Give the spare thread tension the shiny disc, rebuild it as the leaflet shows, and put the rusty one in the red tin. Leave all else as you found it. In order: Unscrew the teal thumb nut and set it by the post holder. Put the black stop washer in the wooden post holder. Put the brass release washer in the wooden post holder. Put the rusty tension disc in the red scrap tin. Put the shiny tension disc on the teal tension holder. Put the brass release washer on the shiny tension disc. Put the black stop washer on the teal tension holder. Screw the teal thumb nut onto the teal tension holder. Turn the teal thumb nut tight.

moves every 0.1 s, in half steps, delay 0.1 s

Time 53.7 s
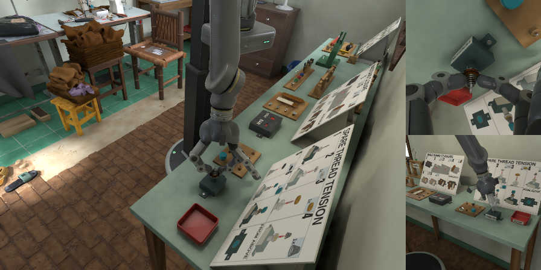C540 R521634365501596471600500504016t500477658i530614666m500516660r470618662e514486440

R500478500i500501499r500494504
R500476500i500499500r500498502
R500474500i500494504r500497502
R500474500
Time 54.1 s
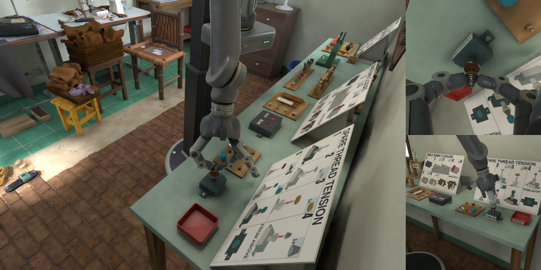C540 R521629365501596471600500504015t500477658i530613666m500516660r470613667e513483442

R500476500i500494504r500498501
R501478502i500496502r500498501
R506486513
R513498528r500497502
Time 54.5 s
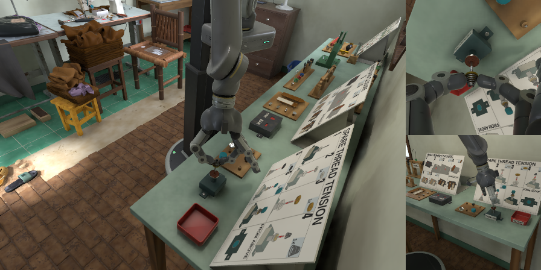C540 R521624365501596471600500504015t500477658i530606671m500516660r470609669e513480445

R519510541
R523518552500502500500
R527526563
R533528569
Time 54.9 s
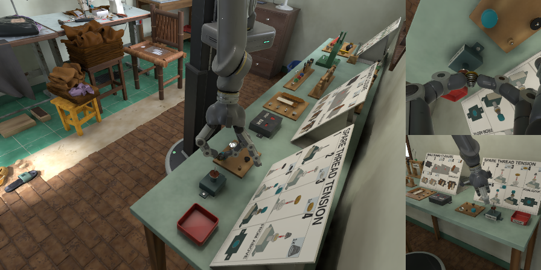C540 R525627375501596471600500503015t500477658i530606671m500516660r470607671e518477446

R534532574
R534536574501502502500
R530534566
R526530559
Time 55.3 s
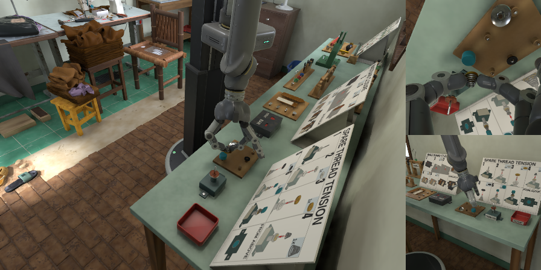C540 R533635391501596471600500502015t500477658i530606671m500516660r470607671e534475445

R520526549
R515522537
R509518523
R506514513
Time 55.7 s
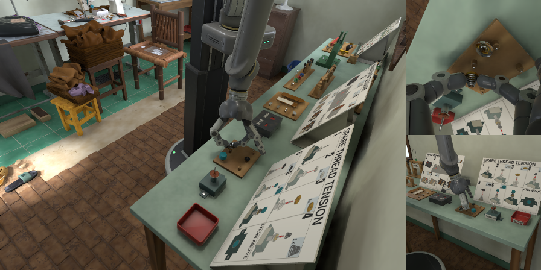C540 R537640401500596471600500502015t500477658i530606671m500516660r470606671e546477442

hold
R501502502
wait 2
R501502502
R501506502
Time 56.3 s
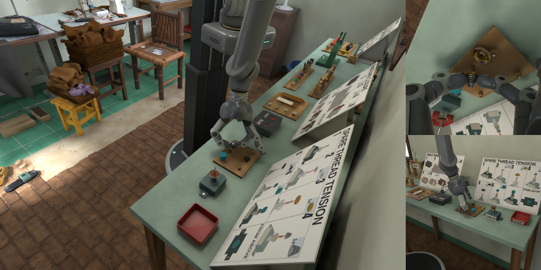C540 R537641402500596471600501502015t500477658i530606671m500516660r470606671e549479441

R500510500
R500512500m500496499
R500510500t500501500m500499500
Rt500499500m500501500
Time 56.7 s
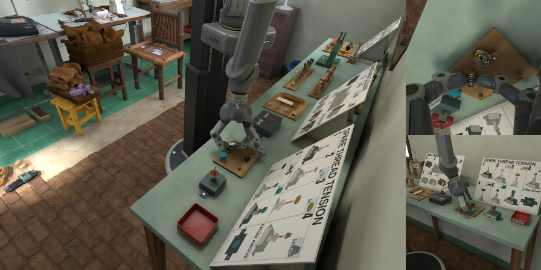C540 R538643402500596472600501502015t500477658i530606671m500516660r470606671e550481440

Rt500497500m500502500
Rt500496500m500504500
Rt500496500i500508495m500507500r500507495
Rt500499500i500513492r500513491
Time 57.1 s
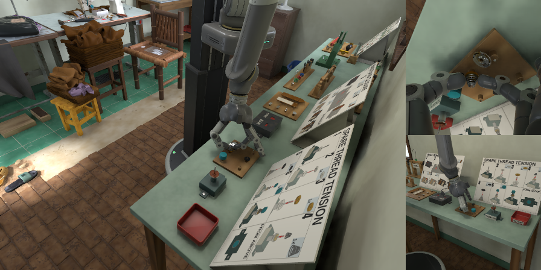C540 R538644402500596471600500502019t500475658i530606671m500518661r470606671e550481439

Ri500513491r500514490
Ri500510492r500510492
Ri500505495r500506495
Ri500503497r500504497
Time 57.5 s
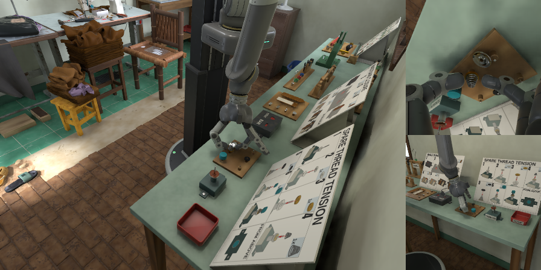C540 R538644402500596472600501502026t500474658i530618663m500523661r470621661e550481439

Rr500504496
Rm500500499
hold
hold
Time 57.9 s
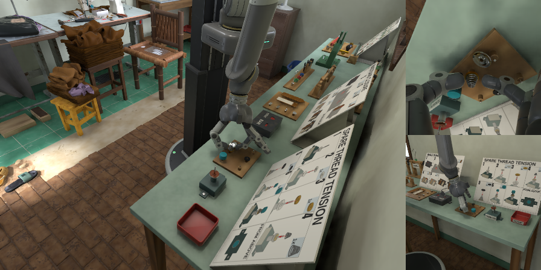C540 R538644402500596472600501502026t500474658i530616664m500523660r470624657e550481439

R497488497t500498499m500503500
R495474491499502498500
R489464478t500498500
R483460462500502500500
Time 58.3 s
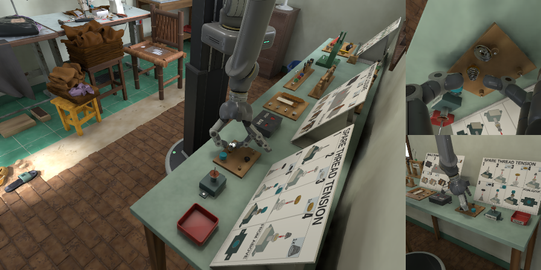C540 R537640401500596471600500501030t500473658i530616665m500525660r470625657e548479441

R478456446502504499500
R470450434502506499500
R465448425500506500500
R464454420500506500500
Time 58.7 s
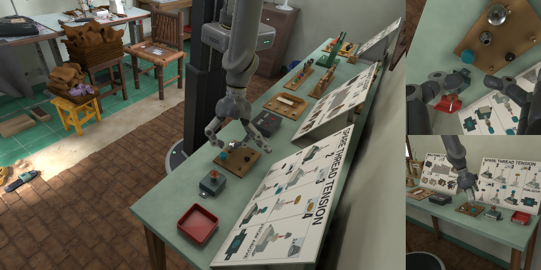C540 R531630388499596471600500498031t500472658i530616665m500526660r470625657e534473446

R463466416500506500500
R463482416500506500500
R470512431500506500500
R479536450
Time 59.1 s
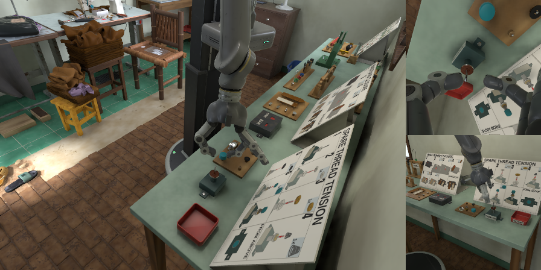C540 R523624370498596472600500493031t500472658i530616665m500526660r470625657e520476447

R490544472499502498500
R497542490
R499532498
R501524502498500501500
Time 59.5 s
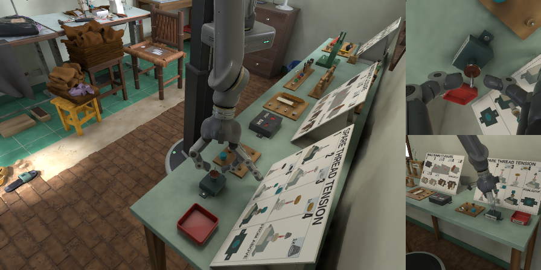C540 R521633365498596472600499492031t500472658i530616665m500526660r470625657e517484440

R501512502
hold
hold
hold
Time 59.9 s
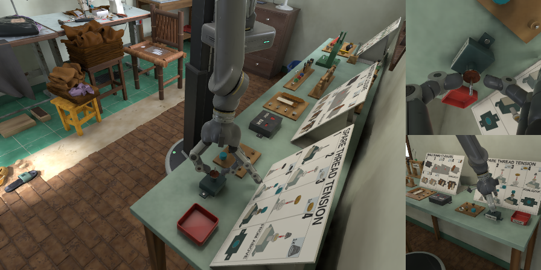C540 R521636365498596472600500491031t500472658i530616665m500526660r470625657e518486438

hold
R500502500t500505500i500509492m500496500
Rt500506500m500495500
Rm500495500
R500498500t500499500m500495500
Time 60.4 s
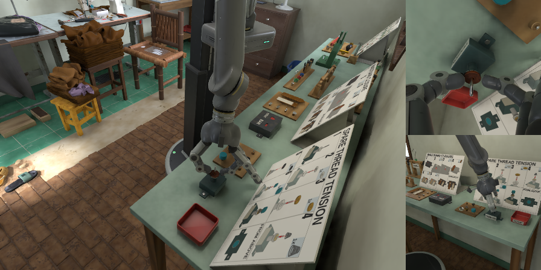C540 R520636365497596472600500491024t500475658i530619662m500522660r470625657e519486438

Rm500495500
Rm500499500
Rt500502499i500504497m500499499r500498502
Rt500505498i500499500m500496498r500494505
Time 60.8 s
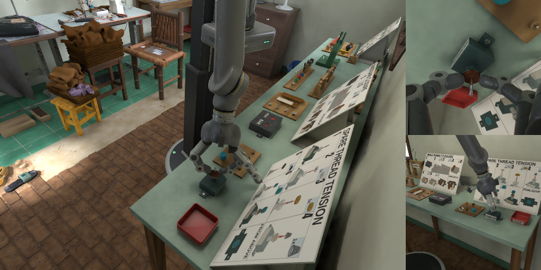C540 R521636365498596472600500491022t500474658i530620661m500519660r470625657e518486438

Ri500497502r500493506
R500492500i500494505r500492506
R500482500i500492506r500492506
R501476502i500492506r500492506
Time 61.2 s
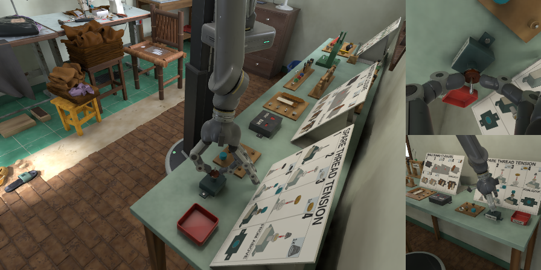C540 R520634365497596472600500491021t500475658i530617663m500520660r470617663e518486438

R501474502i500495503r500493505
R500474500i500496503r500493505
R500474500
R500474500i500496502r500496502
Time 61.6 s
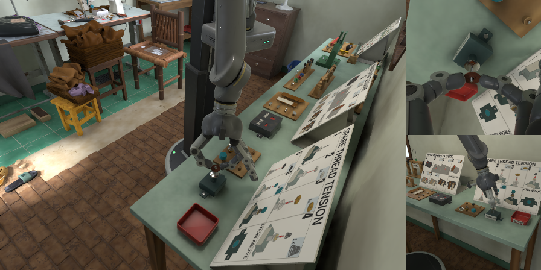C540 R520629365497596472600500491021t500475658i530610668m500520660r470608670e518482441

R499476496i500499500r500498501
R493488482500496500500
R486502468499490498500t500503499i500498501
R480518451497482500500
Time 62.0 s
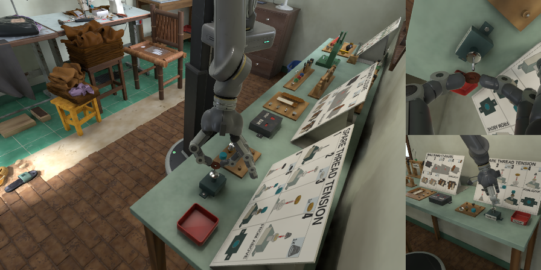C540 R520625362498596471600500494021t500475658i530608669m500520660r470605671e516481443

R472526440497474500500
R473532437497470500500
R471534435494466500500
R473536437493464498500
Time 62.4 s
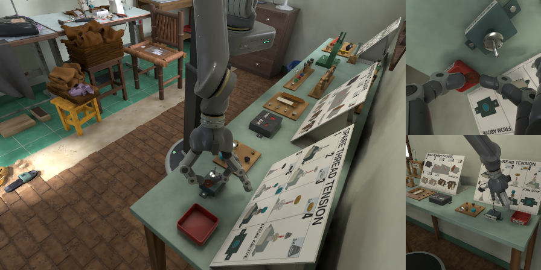C540 R514631349504595470599500514021t500475659i530605671m500520660r470605671e504493439

R473536437493466498500
R475534443496474498500
R480532451496480498500
R486528465496486498500
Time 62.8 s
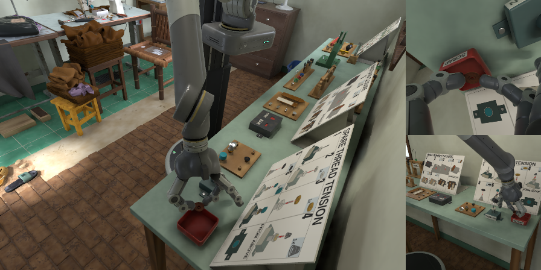C540 R508639336513594470593500537021t500475659i530605671m500520660r470605671e491512436

R490522479497492500500
R497510490
hold
R500498500
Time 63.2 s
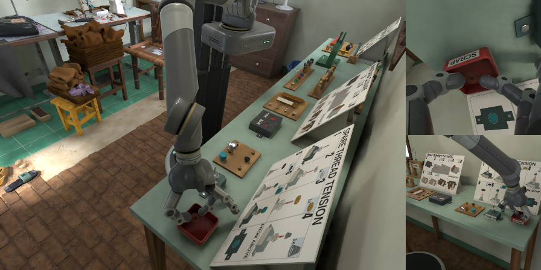C540 R507643332515594469591500542021t500475659i530605671m500520660r470605671e489521434

hold
Rt500502499m500496498
Rt500501500m500499500
Rt500499500m500501500
Rt500498500m500502500
R500500500500498500500t500497500m500503500
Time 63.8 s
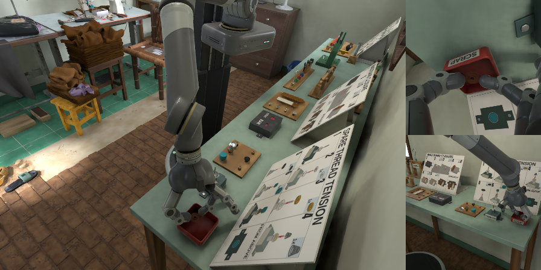C540 R506643332515594469591500542022t500475659i530605671m500520661r470605671e489521434

Rt500499500i500508495m500504500r500508495
Ri500513491r500513491
Rt500501499i500514490r500515489
Ri500511491r500511491
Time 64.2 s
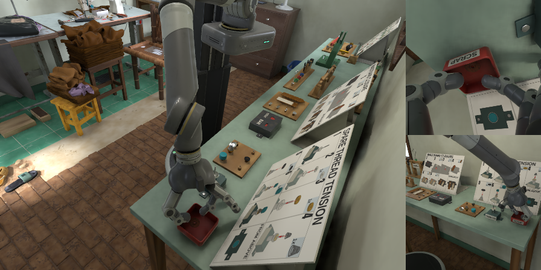C540 R506643332515594469590500543027t500473659i530609669m500523661r470609669e489521434

Ri500508494r500507494
Rm500499500r500504497
Ri500502498
Rr500501499
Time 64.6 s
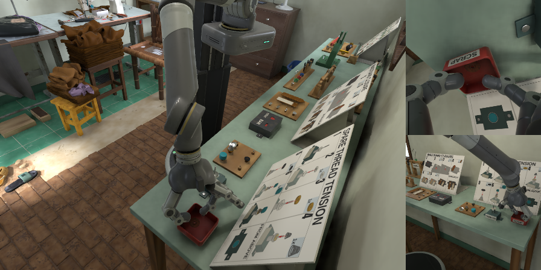C540 R506643332515594469590500543027t500474658i530624657m500524661r470624658e489521434

R500496500t500499500i500501499m500502500
R501486502500502500500i500503497
R504474507502504499500i500503497
R508464522505510496500t500499500i500504496r500503497
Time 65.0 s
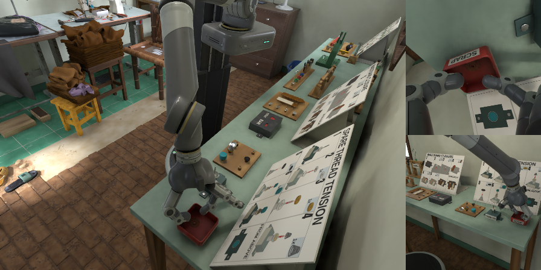C540 R507641332515594469591500542028t500473658i530621660m500525661r470621660e489520435

R517462538506516495500i500503497
R526468559509524492500i500503497r500503497
R532476575511530488500
R535484585515536487500i500503497r500503497
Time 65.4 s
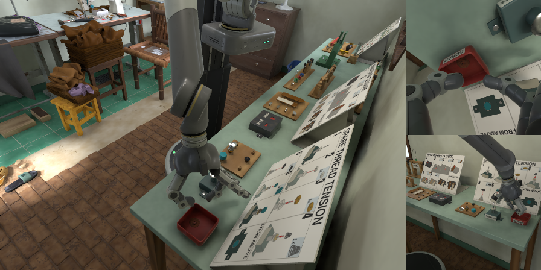C540 R510634340515595471595495530030t500473658i530620661m500525661r470620661e490509438

R537490590517540486500i500503497r500503497
R540496587520544486500i500506494r500503497
R538500586520544486500r500507494
R537504584518544487500i500507494
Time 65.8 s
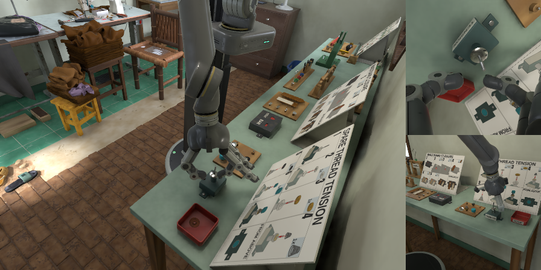C540 R518631360516596477598483498030t500472658i530618663m500525661r470618663e494495444

R534506584519544489500r500508493
R537506584521544490500i500503497r500503497
R538508586521544490500i500503497
R537512587519544492500i500503497
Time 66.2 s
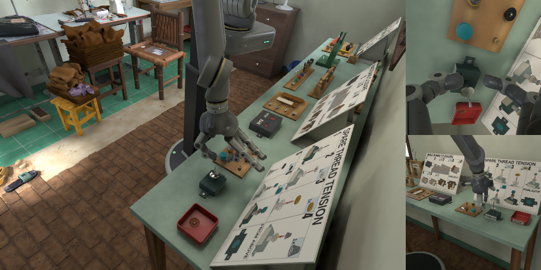C540 R527632378518597484590477462030t500472658i530622659m500525661r470625657e500486447

R538514588519542492500
R536516582516538494500
R532518575515530496500i500504496
R527516563512522498500i500504496
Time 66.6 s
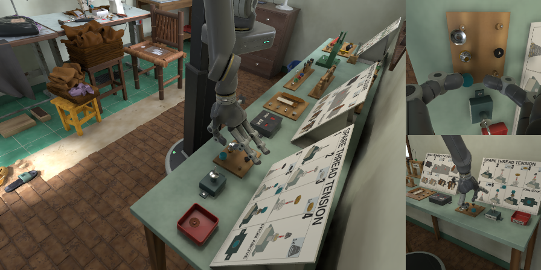C540 R535636398520598490571479432030t500472658i530622660m500525661r470625657e506481448

R520516551509516498500
R514516532506510498500
R507516518504506499500
R505510509
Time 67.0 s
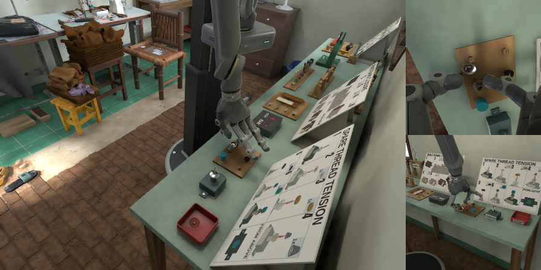C540 R540639409521598494560482422030t500472658i530622660m500525661r470625657e509480447

hold
hold
hold
R499512498
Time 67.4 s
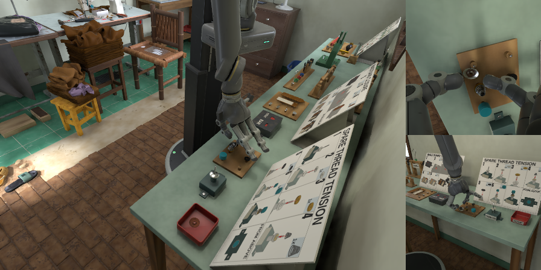C540 R541640410521598495559483421030t500472658i530622660m500525661r470625657e510481446

R499524498
R499526498
R500520500
R500510500
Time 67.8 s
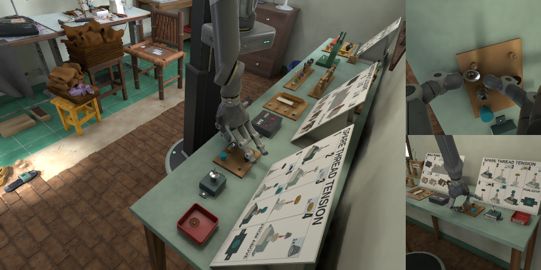C540 R540644410521598495559483421030t500472658i530622660m500525661r470625657e509484443

hold
R500500500
Rt500504500i500503497m500495499
Rt500505500
Rm500495500
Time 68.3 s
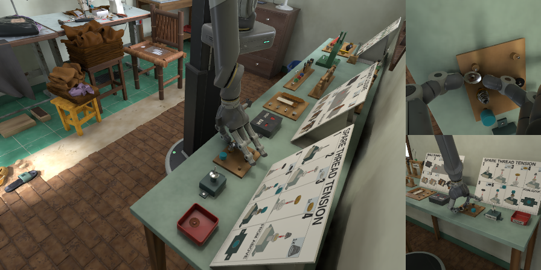C540 R540646410521598495559483421026t500474658i530621660m500523660r470625657e509485442

Rt500504500m500495500
Rt500498500m500499500
Rt500500499i500502498m500497498r500497502
Ri500499501m500496498r500493506
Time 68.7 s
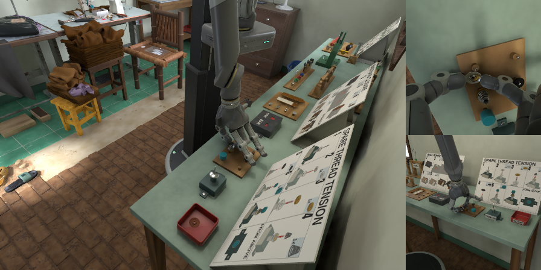C540 R540646410521598495559483421021t500476658i530621660m500520660r470625657e509485442

R500498500t500503499i500497503m500496498r500493506
R497494500i500496503r500492506
R497488500i500496503r500492506
R500482500i500497503r500492506
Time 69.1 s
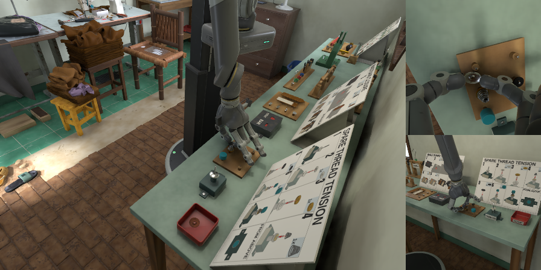C540 R540645410521598495559483421021t500476658i530616664m500520660r470616664e509485442

R500480500i500496503r500493505
R499478498i500497502r500493504
R495474488497496503500i500499500r500496502
R491472477495490504500
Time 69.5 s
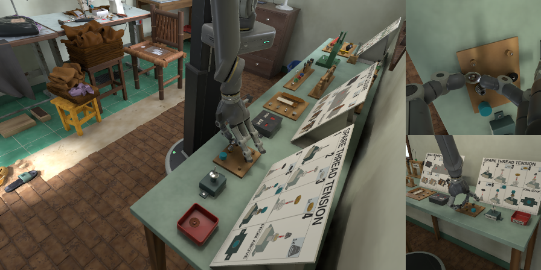C540 R540640409520598494560483422021t500476658i530610669m500520660r470607670e509481445

R484472459492484506500
R476472444488478510500m500496499r500499501
R475472440488474513500
R475476440487472516500
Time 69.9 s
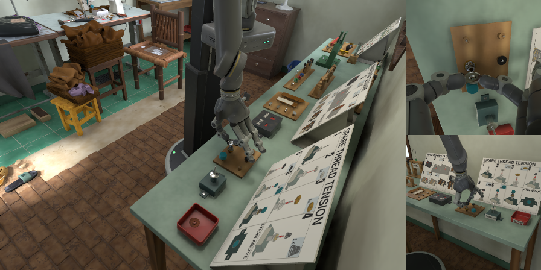C540 R535634399515598490571482432021t500476658i530608670m500520660r470606671e512478448

R475480440486472517500
R477482441486470517500
R475482443489470517500
R474482441489472517500
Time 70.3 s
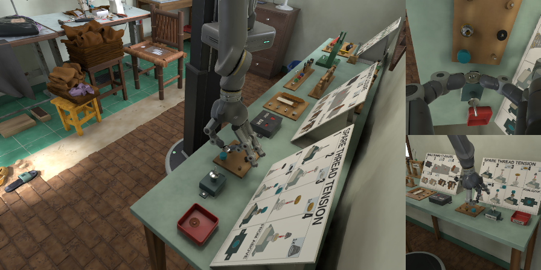C540 R530630386506598483587486452021t500476658i530608670m500520660r470605671e517476447

R474484438489472517500
R474486435490474519500
R477490441492478515500
R481492450493484511500
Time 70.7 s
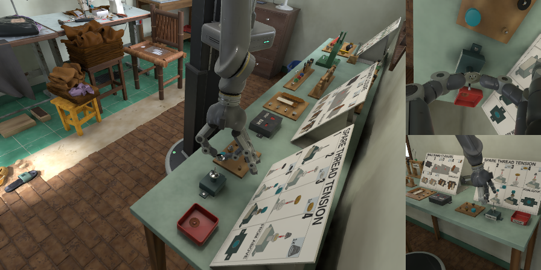C540 R523626372498597476596496472021t500476658i530608670m500520660r470605671e521477445

R483498465496490508500
R489502478497494505500
R495502491
hold
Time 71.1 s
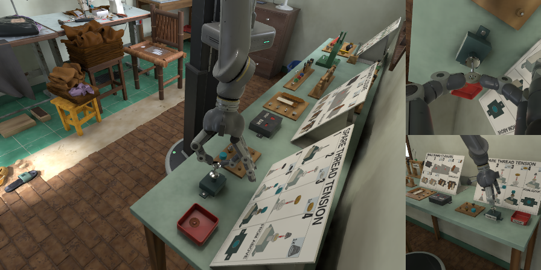C540 R520626365495596473598500479021t500476658i530608670m500520660r470605671e521480442

hold
R502500499
hold
R500502500
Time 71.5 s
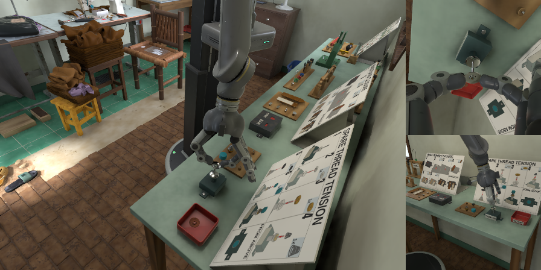C540 R520626365494596473598500479021t500476658i530608670m500520660r470605671e522480442

R500504500
R500510500
R500516500
R500520500
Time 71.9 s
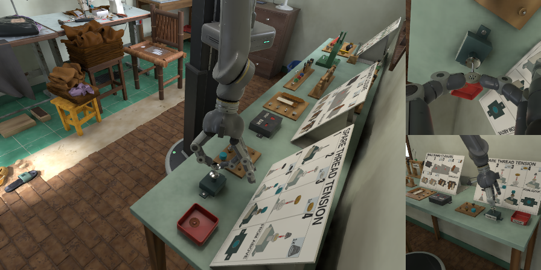C540 R520628365495596473598500479021t500476658i530608670m500520660r470605671e522481441

R500520500
R500522500
R500522500
R500520500
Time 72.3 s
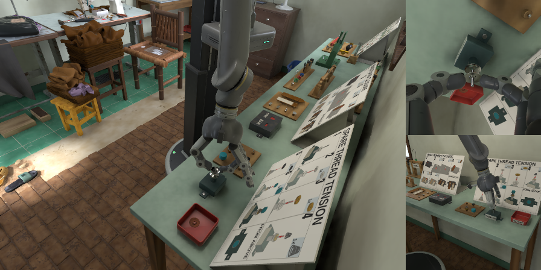C540 R520633365495596473598500479021t500476658i530608670m500520660r470605671e522484439

R500516500t500502499i500505497m500497498
R500510500t500501500i500502499m500499500
Rt500499500i500499500m500501500
Rt500498500i500498501m500502500
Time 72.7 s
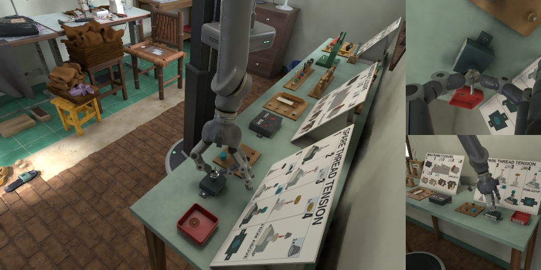C540 R520636365495596473598500479021t500476658i530610669m500520660r470605671e523486437

Rt500496500i500498501m500504500
Ri500507496m500505500r500509494
Ri500512491r500514491
Ri500513490r500515489
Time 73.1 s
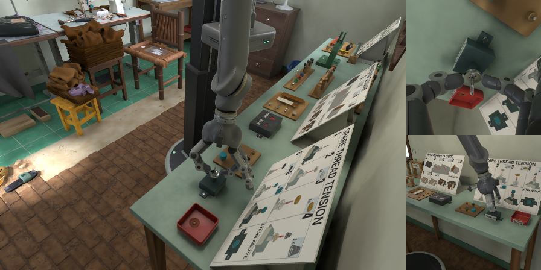C540 R520636365495596473598500479028t500473658i530611668m500524660r470609669e523486437

Ri500510492r500510492
Ri500507495r500505496
Rr500503497
Ri500502498r500505496
